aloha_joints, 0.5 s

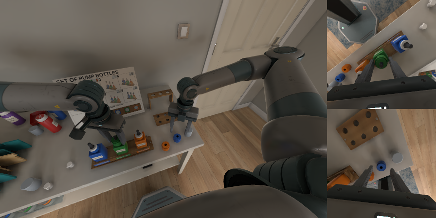R joints 98 50 -108 137 -89 74 -60, 413 -204 873, -11 8 -99, -58 -81 0, 66. L joints 97 31 -96 134 -88 85 75, 436 97 925, 0 0 -100, 46 89 0, 54. Torso joints 659. Base. Camera 153 -27 1384, 64 -22 -74, -32 -95 1
[1.700, 0.539, -1.668, 2.331, -1.529, 1.478, 1.305, 0.42, 1.716, 0.881, -1.885, 2.388, -1.551, 1.291, -1.043, 0.51, 0.659, 0.000, 0.000, 0.000]

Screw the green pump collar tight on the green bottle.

[1.700, 0.540, -1.668, 2.333, -1.532, 1.478, 1.309, 0.29, 1.716, 0.881, -1.885, 2.388, -1.552, 1.292, -1.043, 0.51, 0.659, 0.000, 0.000, 0.000]
